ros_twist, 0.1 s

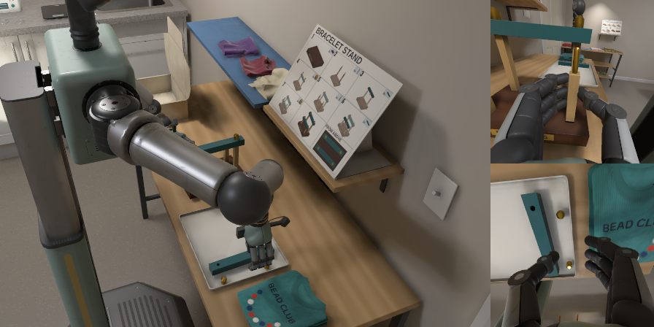R 379 -333 102, 0 0 -100, -1 -100 0, 40, tips 0 -30 145, 23 28 147, 0 28 146, -23 28 147. L 337 189 99, 11 -99 -3, -99 -11 1, 10, tips 0 15 144, 23 -12 146, 0 -13 146, -23 -13 146. Base. Camera -17 -1105 1113, 33 72 -61, 92 -39 3

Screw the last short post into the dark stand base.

right_twist: {linear: {x: 0.000, y: 0.000, z: 0.000}, angular: {x: 0.00, y: 0.00, z: 0.00}}
right_gripper: {position: 0.040}
right_thumb: {thumb_x: 0.000, thumb_y: 0.000, thumb_z: 0.000}
right_index: {index_x: 0.000, index_y: 0.000, index_z: 0.000}
right_middle: {middle_x: 0.000, middle_y: 0.000, middle_z: 0.000}
right_ring: {ring_x: 0.000, ring_y: 0.000, ring_z: 0.000}
left_twist: {linear: {x: 0.000, y: 0.000, z: 0.000}, angular: {x: 0.00, y: 0.00, z: 0.00}}
left_gripper: {position: 0.000}
left_thumb: {thumb_x: 0.000, thumb_y: 0.000, thumb_z: 0.000}
left_index: {index_x: 0.000, index_y: 0.000, index_z: 0.000}
left_middle: {middle_x: 0.000, middle_y: 0.000, middle_z: 0.000}
left_ring: {ring_x: 0.000, ring_y: 0.000, ring_z: 0.000}
cmd_vel: {linear: {x: 0.000, y: 0.000}, angular: {z: 0.00}}
